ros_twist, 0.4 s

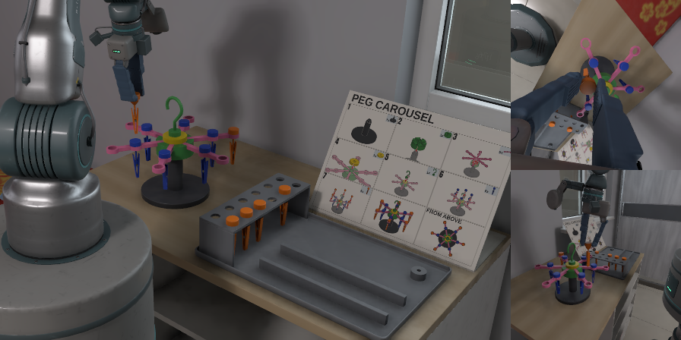R 525 175 282, 16 1 -99, 98 15 15, 25. Base. Camera -744 -704 835, 82 37 -44, 43 -90 3

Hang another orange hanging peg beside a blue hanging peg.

twist: {linear: {x: -0.040, y: 0.113, z: -0.065}, angular: {x: 0.01, y: -0.02, z: 0.20}}
gripper: {position: 0.023}
cmd_vel: {linear: {x: 0.000, y: 0.000}, angular: {z: 0.000}}
